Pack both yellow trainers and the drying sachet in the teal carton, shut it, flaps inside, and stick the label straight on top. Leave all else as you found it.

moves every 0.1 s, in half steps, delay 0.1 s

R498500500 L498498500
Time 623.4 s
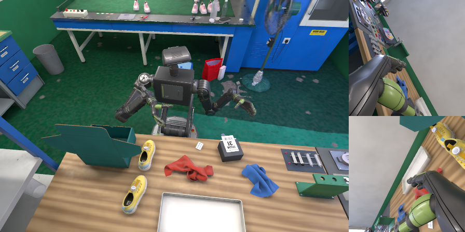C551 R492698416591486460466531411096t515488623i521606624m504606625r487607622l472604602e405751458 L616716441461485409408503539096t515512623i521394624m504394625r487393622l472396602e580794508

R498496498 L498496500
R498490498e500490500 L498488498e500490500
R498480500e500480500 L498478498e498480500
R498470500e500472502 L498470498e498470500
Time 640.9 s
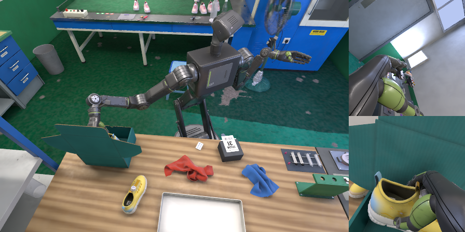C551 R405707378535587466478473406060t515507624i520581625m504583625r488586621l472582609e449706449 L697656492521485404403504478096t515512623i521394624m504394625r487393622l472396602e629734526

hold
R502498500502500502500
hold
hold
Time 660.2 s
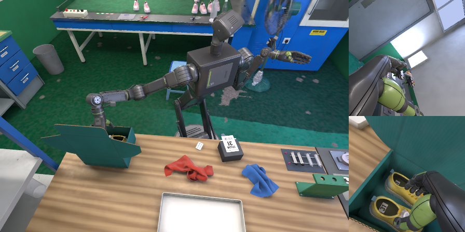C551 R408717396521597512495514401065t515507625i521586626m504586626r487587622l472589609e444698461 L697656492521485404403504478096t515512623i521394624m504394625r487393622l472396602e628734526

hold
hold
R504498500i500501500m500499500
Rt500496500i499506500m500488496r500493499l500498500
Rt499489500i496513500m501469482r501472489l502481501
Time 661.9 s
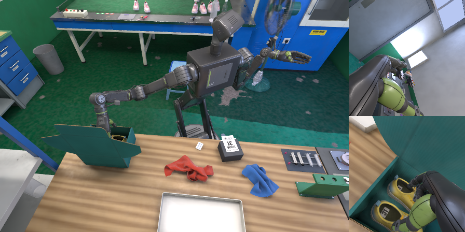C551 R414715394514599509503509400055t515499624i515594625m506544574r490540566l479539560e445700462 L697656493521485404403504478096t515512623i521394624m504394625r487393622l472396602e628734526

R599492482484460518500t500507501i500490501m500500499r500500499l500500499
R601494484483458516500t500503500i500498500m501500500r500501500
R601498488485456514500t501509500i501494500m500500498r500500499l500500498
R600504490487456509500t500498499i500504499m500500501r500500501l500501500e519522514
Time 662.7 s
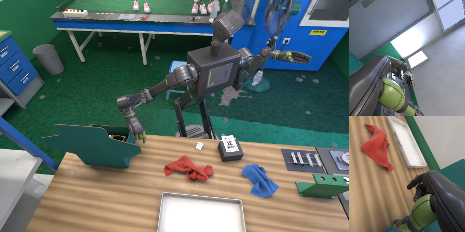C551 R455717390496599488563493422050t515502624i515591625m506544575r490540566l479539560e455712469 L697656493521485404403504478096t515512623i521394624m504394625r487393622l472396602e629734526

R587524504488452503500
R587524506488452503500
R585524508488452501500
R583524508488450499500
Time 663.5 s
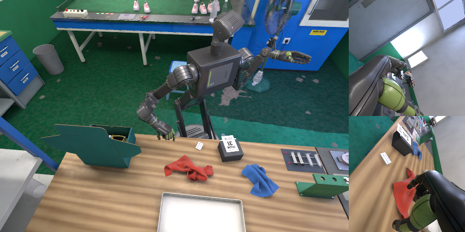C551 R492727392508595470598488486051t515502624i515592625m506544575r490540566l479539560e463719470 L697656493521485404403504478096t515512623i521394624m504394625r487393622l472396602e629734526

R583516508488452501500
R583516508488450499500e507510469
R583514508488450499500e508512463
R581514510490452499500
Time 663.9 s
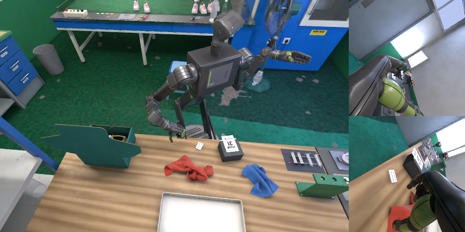C551 R511730394519592466596489524051t515502624i515592625m506544575r490540566l479539560e464721465 L697656493521485404403503478096t515512623i521394624m504394625r487393622l472396602e628734526

R579514510490452501500
R575518509490452501500
R571520507490452499500
R565526508490452499500
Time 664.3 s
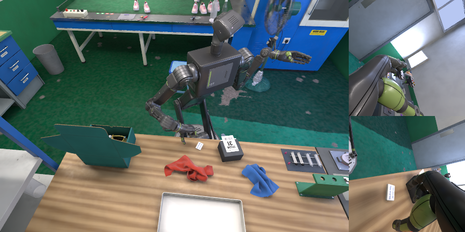C551 R528734397531590468581493558051t515502624i515592625m506544575r490540566l479539560e465722455 L698656493521485404403503478096t515512623i521394624m504394625r487393622l472396602e628734526

R557530506490454499500e520510454
R547532505490458499500
R536534502492464499500
R522528502494474501500
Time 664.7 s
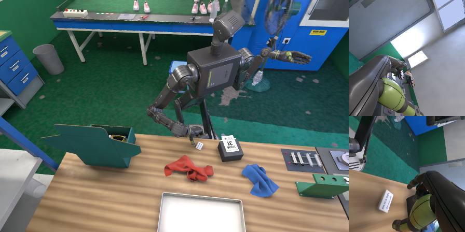C551 R541741399541587473557498582051t515502624i515592625m506544575r490540566l479539560e468724445 L698656492521485404403503478096t515512623i521394624m504394625r487393622l472396602e629734526

R512516501498482500500
R504508500
R500502500500498500500
R500500500
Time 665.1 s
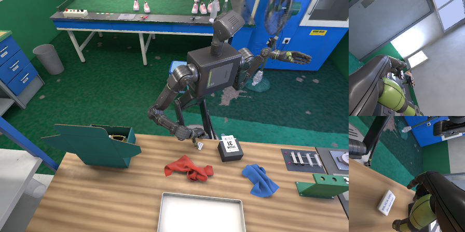C551 R543744399544587476548500588051t515502624i515592625m506544575r490540566l479539560e470724441 L698656492521485404403503478096t515512623i521394624m504394625r487393622l472396602e629734526

hold
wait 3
R498500498
hold
hold
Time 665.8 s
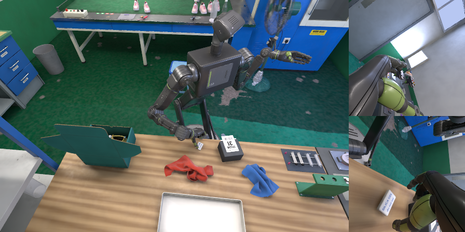C551 R543744399544587476548500588051t515502624i515592625m506544575r490540566l479539560e470724441 L698656493521485404403503478096t515512623i521394624m504394625r487393622l472396602e629734526

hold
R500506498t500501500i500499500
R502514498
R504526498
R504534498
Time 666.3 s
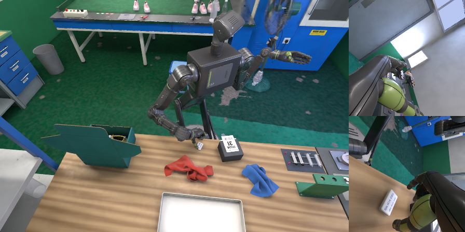C551 R543747399544587476548500588050t515502624i515591625m506544575r490540566l479539560e470724441 L698656493521485404403503478096t515512623i521394624m504394625r487393622l472396602e629734526

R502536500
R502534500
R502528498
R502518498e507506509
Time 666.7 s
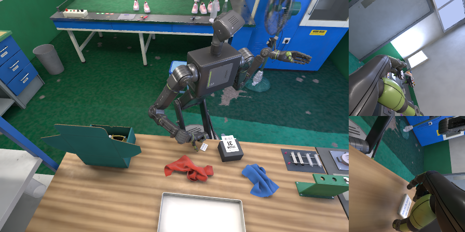C551 R544754399544587476548500588050t515503624i515591625m506544575r490540566l479539560e471725444 L698656493521485404403503478096t515512623i521394624m504394625r487393622l472396602e629734526

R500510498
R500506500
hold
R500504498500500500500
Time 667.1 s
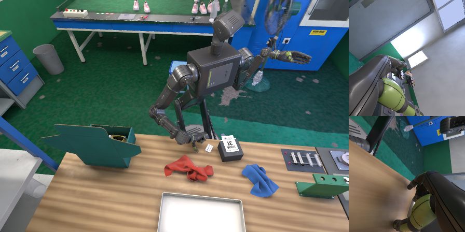C551 R544756399544587476548500588050t514502624i514591625m506544575r490540566l479539560e472726445 L698656493521484404403503478096t515512623i521394624m504394625r487393622l472396602e628734526

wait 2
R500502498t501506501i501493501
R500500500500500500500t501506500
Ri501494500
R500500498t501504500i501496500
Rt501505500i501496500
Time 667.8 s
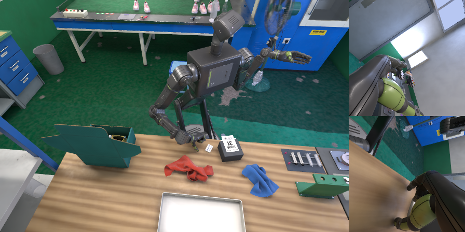C551 R544756399544586476548500588043t514508624i514586625m506544575r490540566l479539560e471726445 L698656493521485404403503478096t515512623i521394624m504394625r487393622l472396602e628734526

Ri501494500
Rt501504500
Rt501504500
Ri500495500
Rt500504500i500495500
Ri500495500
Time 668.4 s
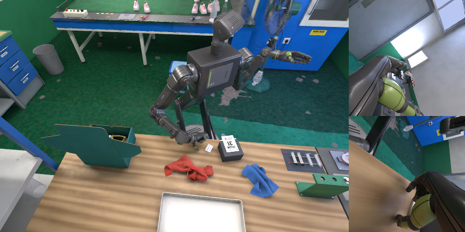C551 R544756399544586476548500588035t514513624i515582625m506544575r490540566l479539560e471726445 L698656493521485404403503478096t515512623i521394624m504394625r487393622l472396602e628734526

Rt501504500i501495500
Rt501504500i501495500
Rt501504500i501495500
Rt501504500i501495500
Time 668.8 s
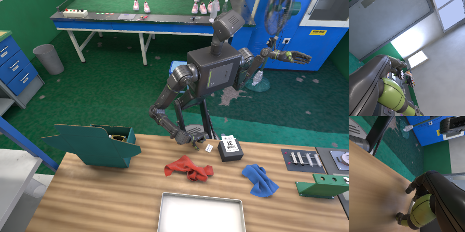C551 R544756399544586476548500588029t514517624i515578625m506544575r490540566l479539560e471726445 L698656493521485404403503478096t515512623i521394624m504394625r487393622l472396602e628734526

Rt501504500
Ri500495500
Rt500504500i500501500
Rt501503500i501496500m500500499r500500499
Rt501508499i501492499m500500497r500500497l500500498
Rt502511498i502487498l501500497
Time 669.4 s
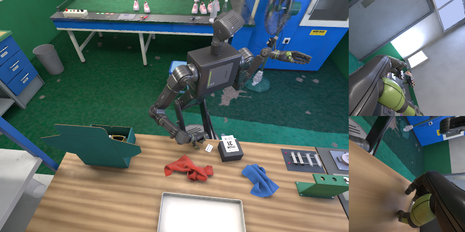C551 R544756398544586476548500588023t514522624i515575625m506544574r490540566l479539560e471726445 L698656493521485404403503478096t515512623i521394624m504394625r487393622l472396602e628734526

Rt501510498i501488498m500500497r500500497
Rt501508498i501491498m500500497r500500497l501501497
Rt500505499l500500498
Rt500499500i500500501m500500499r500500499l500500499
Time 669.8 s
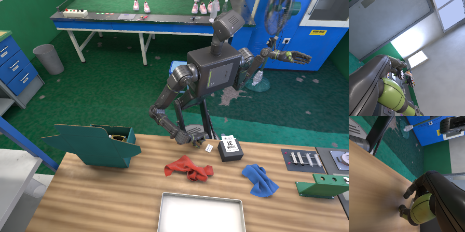C551 R544756398544586476548500588005t516533622i516562623m506544570r490540562l479540556e471726445 L698656493521485404403503478096t515512623i521394624m504394625r487393622l472396602e628734526

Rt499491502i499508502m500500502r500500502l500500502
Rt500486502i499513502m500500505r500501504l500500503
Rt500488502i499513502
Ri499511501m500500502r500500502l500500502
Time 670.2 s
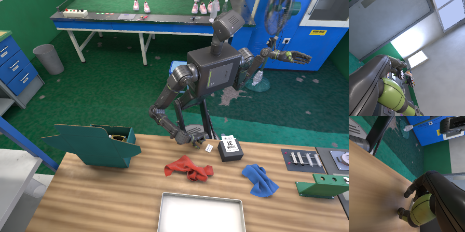C551 R544756398544586476548500588017t515524624i516568624m506544573r490541564l479539558e471726445 L698656493521485404403503478096t515512623i521394624m504394625r487393622l472396602e628734526

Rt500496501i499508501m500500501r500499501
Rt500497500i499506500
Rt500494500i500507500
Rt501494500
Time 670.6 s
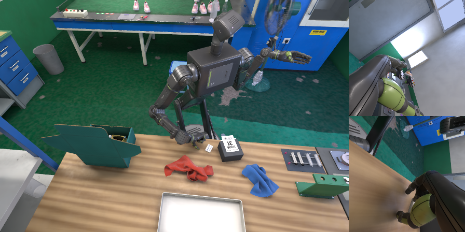C551 R544756398544586476548500588026t514519624i514577625m506544574r490540566l479539559e471726445 L698656493521485404403503478096t515512623i521394624m504394625r487393622l472396602e628734526

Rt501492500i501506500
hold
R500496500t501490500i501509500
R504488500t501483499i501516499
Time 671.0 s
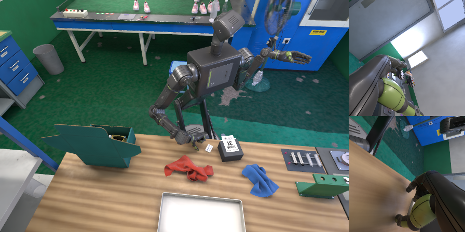C551 R544756398544586476548500588037t515512624i515583625m506544574r490540566l479539559e471726445 L698656493521485404403503478096t515512623i521394624m504394625r487393622l472396602e628734526

R510478497t500488500i500511500
R523468494500502500500t500496500i500502500
R539464490500504500500t500502501
R549470489500504500500t500503500i500496500
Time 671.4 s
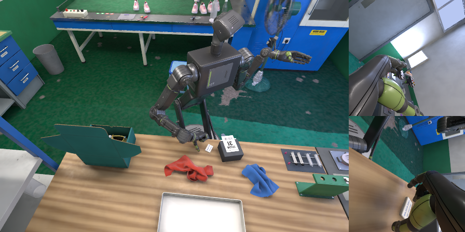C551 R547750398544586475549500587055t515499624i515594625m506544574r490540566l479539559e472726442 L698656493521485404403503478096t515512623i521394624m504394625r487393622l472396602e628734526

R551476487500504500500
R541484490
R527490493500502500500
R514494497
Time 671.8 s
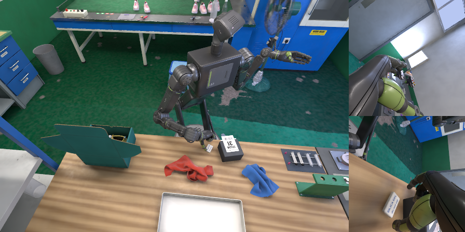C551 R557746396543587474551500586051t515502624i515592625m506544574r490540566l479539559e479728435 L698656492521485404403503478096t515512623i521394624m504394625r487393622l472396602e628734526

hold
hold
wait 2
R500506498t500501500i500499500e507504505
R502514496
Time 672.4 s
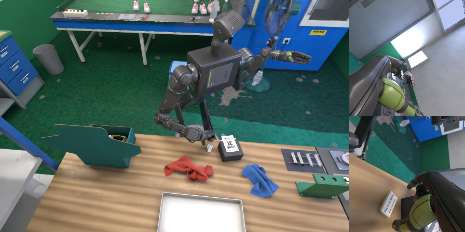C551 R558746395543587474551500586051t515502624i515592625m506544574r490540566l479539559e481729434 L698656492521485404403503478096t515512623i521394624m504394625r487393622l472396602e628734526

R504524496
R504530496
R504532496
R502530496
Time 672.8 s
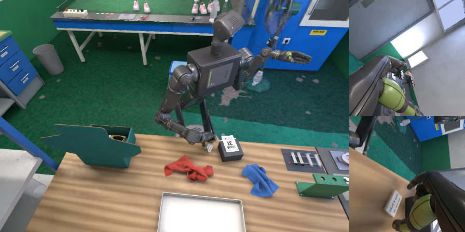C551 R559750395543587474551500586050t515502624i515591625m506544574r490540566l479539559e482729436 L698656492521485404403503478096t515512623i521394624m504394625r487393622l472396602e628734526

R500524498
R500516498
R500510498
R500506498502500500500
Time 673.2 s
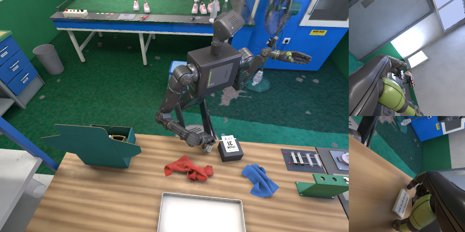C551 R559756394543586474551500586050t515502624i515591625m506544574r490540566l479539559e482730437 L698656492521485404403503478096t515512623i521394624m504394625r487393622l472396602e628734526

R500506498
Ri501500501
Rt502501501
hold
Rt502506500i501496500
R500504500t501504500
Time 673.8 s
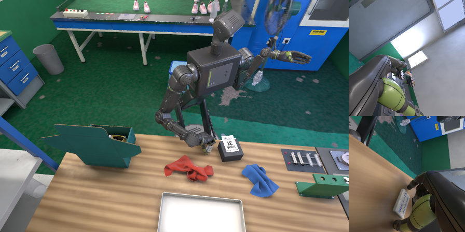C551 R559756394544586475551499586050t514502625i514591626m506544574r490540566l479539559e482730437 L698656493521484404403503478096t515512623i521394624m504394625r487393622l472396602e628734526

R498502500
Rt501505500i500495500
R498502498500500500500i500494500
Rt502505500
Rt502505500i501494500
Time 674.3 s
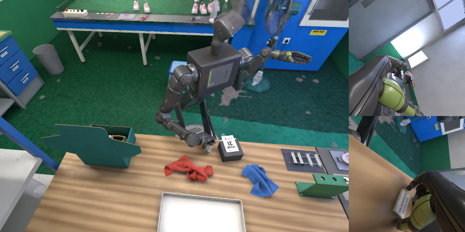C551 R559756394544586475551499586044t513506624i514587625m506544574r490540566l479539559e482730437 L698656493521485404403503478096t515512623i521394624m504394625r487393622l472396602e628734526

Rt502505500i501494500
hold
Rt502505500i501494500
hold
Ri501495500
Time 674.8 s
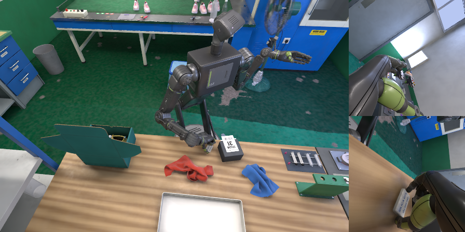C551 R559756394544586474551499586037t514510624i514582625m506544574r490540566l479539559e482730437 L698656493521485404403503478096t515512623i521394624m504394625r487393622l472396602e628734526

Rt501504500i500495500
Rt501505500
Rt502503500i501497500
Rt502507500i502494500m500500498r500501499l500500499
Rt502512499i502489499m500500497r500500497l501500497
Rm500500497
Rt502512499i502487499m500500497r500500497
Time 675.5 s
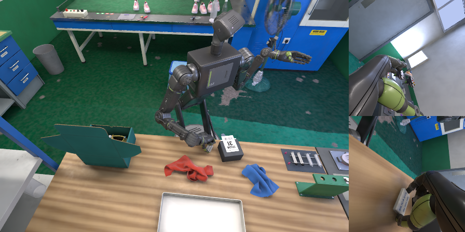C551 R559756394544586474551499586032t514514624i515579625m506544572r490540564l479539557e482730437 L698656493521485404403503478096t515512623i521394624m504394625r487393622l472396602e628734526

Rm500500497r500500497l500500498
Rm500500497l500500498
Rt502511499i502487498m500500497r500500497l500500498
Rm500500497r500500497l500501498
hold
R498500498t501512499m500500497r499501498l500501498
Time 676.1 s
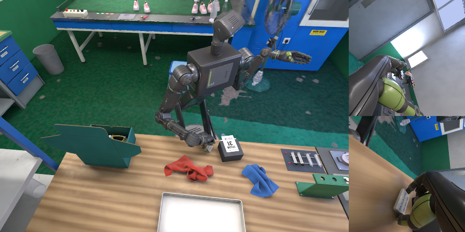C551 R559756394544586475551499586030t514516624i515577625m506544566r491540559l479540553e482730437 L698656493521485404403503478096t515512623i521394624m504394625r487393622l472396602e628734526

R498494498
R498484498
R498466500500502500500m500501498r500501499l500501499
R496450500500504500500e501498490
